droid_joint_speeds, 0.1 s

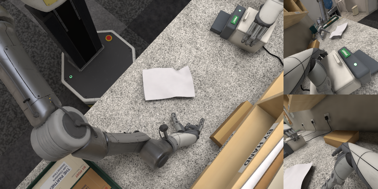R joints 76 31 -129 69 60 32 92, 679 -25 34, -38 66 -65, 88 47 -4, 68, tips 9 -6 134, 16 109 135, 7 48 80, -11 43 71. L joints 63 66 -102 57 -22 57 70, 642 426 87, 1 1 -100, -18 98 1, 104, tips 7 27 125, 24 -128 124, 7 -129 124, -11 -126 124. Torso joints 850. Camera 623 -233 953, -15 17 -97, 75 66 -1

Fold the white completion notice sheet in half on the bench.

[0.00, 0.00, 0.00, 0.01, 0.00, -0.01, -0.01, 0.34, 0.000, 0.000, 0.000, 0.000, 0.000, 0.000, 0.000, 0.000, 0.000, 0.000, 0.000, 0.000, 0.02, 0.05, 0.00, 0.13, -0.06, 0.01, -0.03, 0.00, 0.000, 0.000, 0.000, 0.000, 0.000, 0.000, 0.000, 0.000, 0.000, 0.000, 0.000, 0.000, 0.000]
